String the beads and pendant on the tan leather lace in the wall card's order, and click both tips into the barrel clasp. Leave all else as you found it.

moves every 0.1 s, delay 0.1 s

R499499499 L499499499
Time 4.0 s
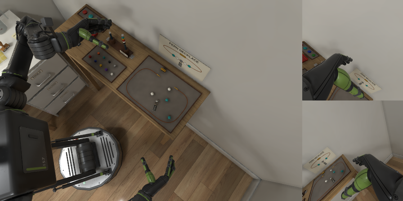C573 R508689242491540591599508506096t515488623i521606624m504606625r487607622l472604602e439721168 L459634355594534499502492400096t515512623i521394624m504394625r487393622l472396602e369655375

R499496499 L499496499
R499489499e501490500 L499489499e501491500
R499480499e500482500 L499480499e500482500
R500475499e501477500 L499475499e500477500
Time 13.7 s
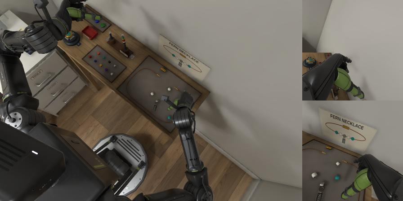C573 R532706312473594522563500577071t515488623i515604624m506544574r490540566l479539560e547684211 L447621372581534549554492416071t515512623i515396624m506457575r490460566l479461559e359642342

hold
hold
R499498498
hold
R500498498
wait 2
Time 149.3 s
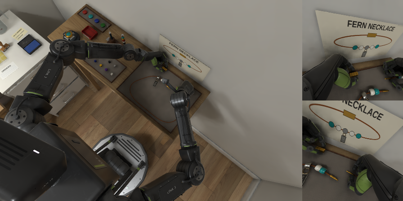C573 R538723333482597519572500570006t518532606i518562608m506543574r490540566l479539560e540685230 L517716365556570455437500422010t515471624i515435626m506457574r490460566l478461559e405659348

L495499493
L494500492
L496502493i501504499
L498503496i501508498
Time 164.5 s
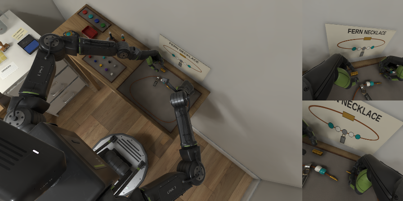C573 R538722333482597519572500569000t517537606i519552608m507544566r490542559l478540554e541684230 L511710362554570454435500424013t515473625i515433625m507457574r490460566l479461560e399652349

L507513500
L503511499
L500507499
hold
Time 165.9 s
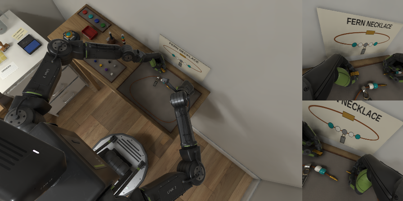C573 R538722333482597519572500569000t517537606i519552608m507544566r490542559l478540554e541684230 L515717363554570454435500424002t515466625i516441626m507457574r490460566l479461560e403658348

Lt501490496i502511496m500500498r500500497l500499498
Lt502484494i503516493m500500497l501500497
Lt502483494i503516493m500500497r500500497l501499497
Lt502483494i502517493m500500497r500500497l501499497
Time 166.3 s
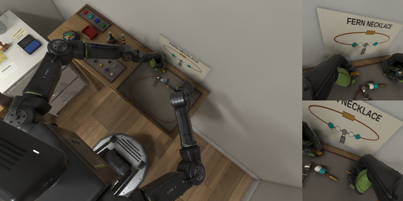C573 R538722333482597519572500569000t517537606i519552608m507544566r490542559l478540554e541684230 L515717363554570454435500424000t515465624i517443625m507457572r490460564l479461557e403658348

Li502516494m500500497r500500497
Lm500500497r500500497l500500498
Lm500500497r500500497l500500498
hold
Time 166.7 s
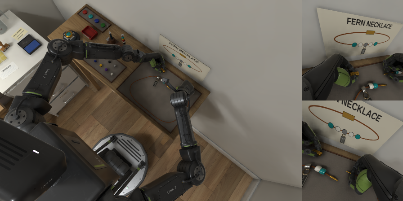C573 R538722333482597519572500569000t517537606i519552608m507544566r490542559l478540554e541684230 L515717363554570454435500424000t515465624i516443625m507457569r490460560l479460555e403658348

Lm500500497r500499498l500499498
hold
L501491496
L504478493m500499498r499499499l500499499
L511475483501503500500e512479501
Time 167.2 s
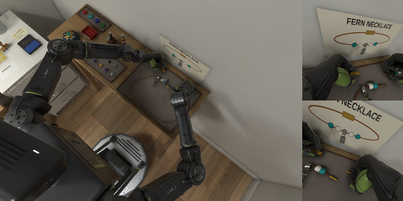C573 R538722333482597519572500569000t517537606i519552608m507544566r490542559l478540554e541684230 L515715362554570454436499424000t515465624i517443626m507457565r490459558l478459552e404655349

L522483468500505500500
L529496459500506500500m500499499r500499499l500500499
L529505461500506500500
L520514470500505500500
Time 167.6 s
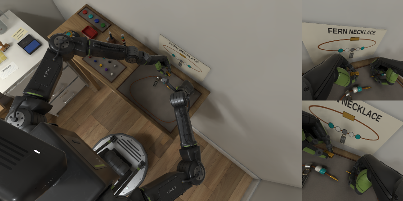C573 R538722333482597519572500569000t517537606i519552608m507544566r490542559l478540554e541685231 L525710349551570450430500428001t515465624i517443626m507455563r490458556l478458551e415650347

L509519484
L502517495
L499508499500500500500
hold
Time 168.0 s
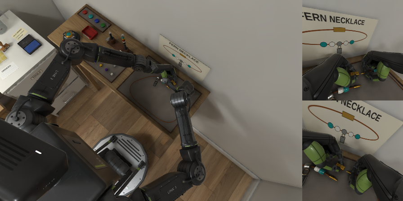C573 R538722333482597519572500569000t517537606i519552608m507544566r490542559l478540554e541685231 L530717344549570448428500431001t515465624i517443626m507455563r490458556l478458551e418655345

L498499498
hold
hold
hold
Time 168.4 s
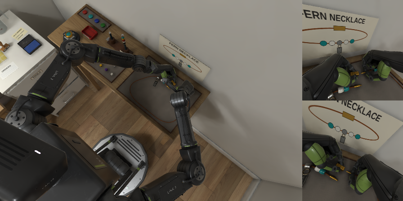C573 R538722333482597519572500569000t517537606i519552608m507544566r490542559l478540554e541685231 L529717344549570448428500431001t515465624i516443626m507455563r490458556l478458551e418655345

hold
hold
R499499500502502502500t501503498i501497498 Lt503481493i503519492r500499500
R498499500504504503500t501505498i501495497m500500499r500501499l501501499 Lt503480492i503520491
R498499500504505504500t501505497m500500498r500501498l501501498 Li503521491
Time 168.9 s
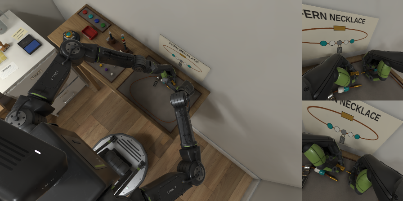C573 R538722333480596522574500567000t518537606i519552608m507544566r490542559l478541554e541686230 L529717344549570448428499431001t516465624i517443625m507455563r490457556l478458551e418655345

R498499500504505504500t501506497m500500497r500501498 Lt503479492
R499499500503504502500r500501498l500501498
Li504520491
hold
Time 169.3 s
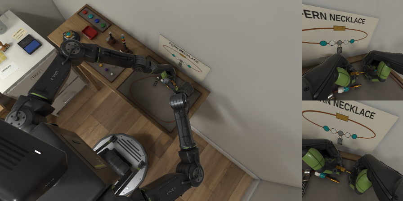C573 R538722334478594527578500563000t518537606i519552608m507544563r490543556l478542551e540687229 L529717344549570448428500431001t516465624i516443625m507455563r490457556l478458551e418655345

hold
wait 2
R497499501
R496500502
R496500502
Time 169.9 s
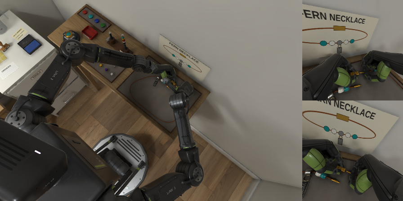C573 R537722334479594527578500563000t518537606i519552608m507544563r490543556l478542551e540687230 L529717344549570448428499431001t516465624i516443625m507455563r490457556l478458551e418655345

R497499501
hold
R498498500
hold
R498499500
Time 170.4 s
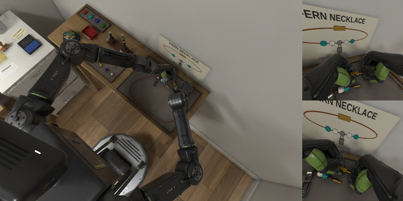C573 R536722335479594527578500563000t518537606i519552608m507544563r490543556l478542551e539688230 L529717344549570448428499431001t516465624i516443625m507455563r490457556l478458551e418655345

R498500500
R499500501i501494496m500501499r500500499
Rt501508497i502493496
R499498501t501509496i502492495
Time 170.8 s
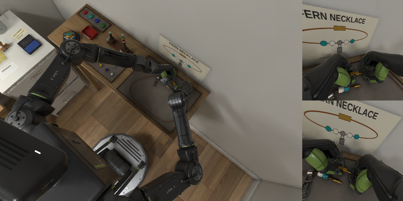C573 R536722335479594527578500563000t518537606i520552608m507545562r490543556l478542551e539688231 L529717344549570448428499431001t515465624i516443625m507455563r490457556l478458551e418655345

R498498501t501510495i501491494
R497498501t502510494i500489493
R497498501t503511493i502488492
R496498502
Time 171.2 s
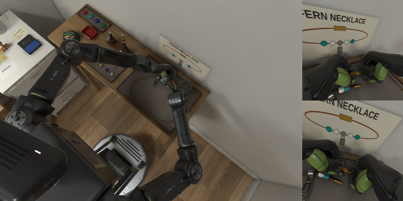C573 R536722335479594527578500563000t517538606i519552608m507545562r490543556l478542551e539688231 L529717344549570448428500431001t515465624i516443625m507455563r490457556l478458551e418655346

Rt503512493
hold
hold
R496498502501502501500t504518488i504484487m500500501r500500501 L501500496500498500500t505469486i506530484m500500501l501500501e508491498
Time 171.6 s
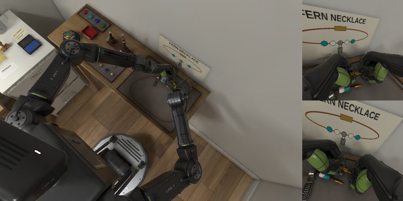C573 R535722336479594527578500563000t517538606i519552608m507545562r490543556l478542551e539688232 L529717344549570448428500431001t515465624i516443625m507455563r490457556l478458551e418655346

R495499503502503502500t505523483i505479482 L500500495500496500500t507459477i509539475e510483498
R494499503503504502500t505524482 L499500493500497500500t507459476i509540474
R494498503503504502500i506478481r499500499 L500500493500497500500t507459476i509540473m500500499e494513501
R493498504502503501500 L500500495500496500500t508460477e493517501
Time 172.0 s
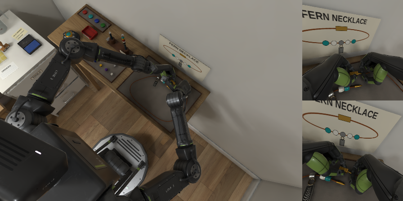C573 R535722337478593530582500558000t516538606i519552608m507545563r490543556l478542551e538689232 L529717344552571451432500427000t514462623i516442625m507455563r490457556l478458551e418653346

R493499504502502501500t505524482i506477480
R493499504 L501500494499499499500t509462478i510543472l500500499
R493499504
R494499503501500501500 L502500493500500500500
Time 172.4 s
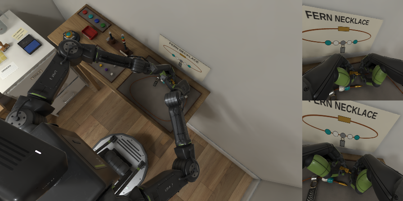C573 R533723338478592532583500556000t516539606i519552609m507545563r489543556l478542551e537690233 L529717345553570453434500425000t512461623i516441626m507455562r490457556l478458551e416656346

hold
hold
R496498502
hold
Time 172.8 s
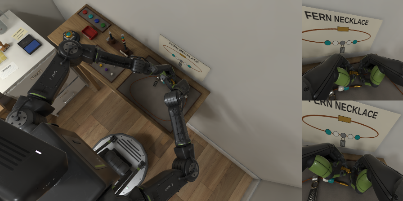C573 R533723338478592532583500556000t516539606i519552608m507545563r489543556l478542551e537690233 L529716345553571453434500425000t512461623i516442626m507455562r490457556l478458551e415656346

hold
hold
Lt511463479
hold
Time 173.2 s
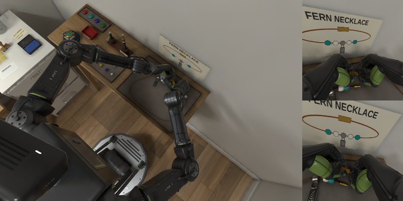C573 R533723338478592532583500556000t516539606i519552608m507545563r489543556l478542551e536690233 L529716345553571453434500425000t512461623i516442626m507455562r490457556l478458551e415657346

hold
Re497495502
R498497499500498499500 L502502494499503500500
R500497498499496499500 L503502493499505500500t512463479
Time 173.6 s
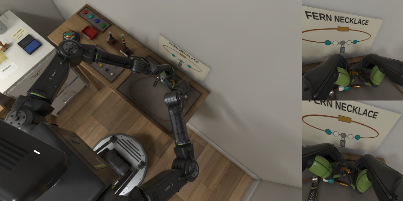C573 R533723338478592532583500556000t516539606i519552608m507545563r489543556l478542551e536690233 L529716344553571453434500425000t513461623i516442626m507455562r490457556l478458551e416656346

R501498497498495498500e502498501 L503505490499506500500e528469491
R502497496498495498500e501499502 L501502495500504500500e534459486
Re503496500 L500500499e526470487
R500498499500498500500 Le513488493
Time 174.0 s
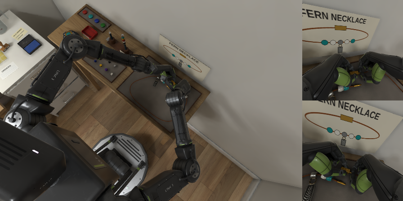C573 R534722337478594528579500561000t516539606i519552608m507545563r489543556l478542551e537688232 L529717344550570449429499429000t517462623i516442625m507455562r490457556l478458551e425643343

R499498499
Lt504462478
hold
hold
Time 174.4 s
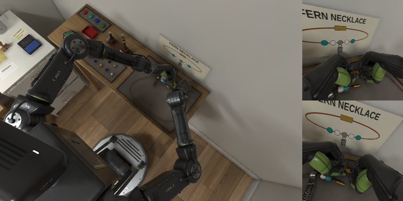C573 R535722337478594528579500562000t516539606i519552608m507545563r489543556l478542551e538687232 L529717344550570449429499430000t519462623i516442625m507455562r490457556l478458551e427640342

Rt503513492i503487491 Lt501479491i504524489
Rt500500499i500499500 Lt501500500i500501500
Rt500498500i500502500 Lt500502500i499498500
Rt500496500i499504500 Lt501503500i499496500
